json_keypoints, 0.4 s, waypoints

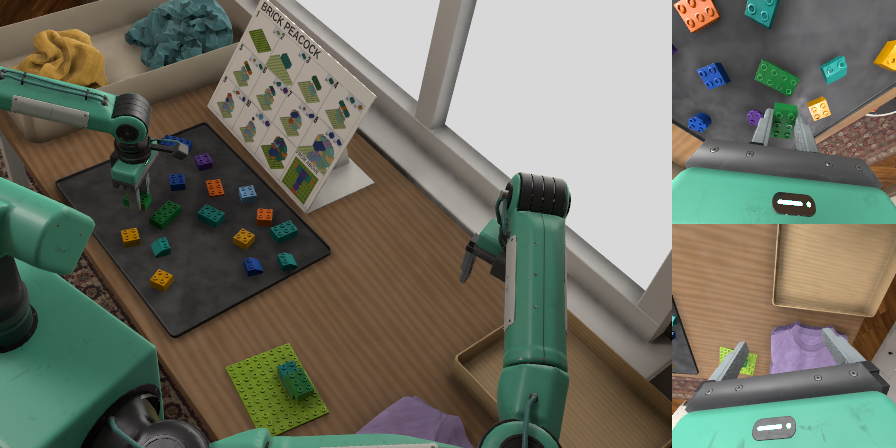R 624 -416 278, -1 0 -100, 0 -100 0, 110. L 544 313 68, 1 1 -100, -93 -36 -1, 30. Camera -204 -578 1225, 60 34 -73, 58 -81 10
{"right": {"points": [624.2, -415.9, 398.3, 623.6, -350.9, 278.2, 623.5, -480.9, 278.3]}, "left": {"points": [543.7, 311.8, 187.9, 520.9, 303.5, 67.7, 568.0, 321.7, 68.2]}}

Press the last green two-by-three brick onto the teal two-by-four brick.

{"right": {"points": [624.3, -416.4, 398.6, 623.7, -351.3, 278.6, 623.6, -481.3, 278.6]}, "left": {"points": [511.8, 167.5, 203.0, 492.2, 164.9, 82.9, 532.7, 169.2, 83.1]}}
